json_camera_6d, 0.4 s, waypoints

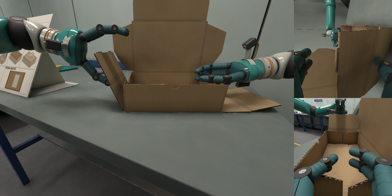R 161 -62 352, -99 12 9, 2 -45 89, 20, tips 0 -18 145, 12 19 146, -12 18 146. L -79 -103 325, 97 24 9, -26 90 36, 121, tips 0 70 145, 12 -68 147, -12 -68 147. Base. Head 4 22. Camera 152, 0 -93 -38
{"right": {"position": [0.161, -0.062, 0.352], "rotation": [-0.148, -0.883, -0.446, 0.022, -0.454, 0.891], "gripper": 0.020, "thumb": [0.000, -0.018, 0.145], "index": [0.012, 0.019, 0.146], "middle": [-0.012, 0.018, 0.146]}, "left": {"position": [-0.079, -0.103, 0.325], "rotation": [-0.002, 0.369, -0.929, -0.258, 0.898, 0.357], "gripper": 0.121, "thumb": [0.000, 0.070, 0.145], "index": [0.012, -0.068, 0.147], "middle": [-0.012, -0.068, 0.147]}, "base": [0.000, 0.000, 0.000], "head": [0.062, 0.387]}

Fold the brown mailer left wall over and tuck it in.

{"right": {"position": [0.162, -0.046, 0.358], "rotation": [-0.133, -0.902, -0.411, 0.025, -0.418, 0.908], "gripper": 0.023, "thumb": [0.000, -0.020, 0.145], "index": [0.012, 0.019, 0.146], "middle": [-0.012, 0.020, 0.147]}, "left": {"position": [-0.082, -0.109, 0.325], "rotation": [0.003, 0.362, -0.932, 0.122, 0.925, 0.360], "gripper": 0.120, "thumb": [0.000, 0.069, 0.146], "index": [0.012, -0.068, 0.147], "middle": [-0.012, -0.068, 0.147]}, "base": [0.000, 0.000, 0.000], "head": [0.060, 0.384]}
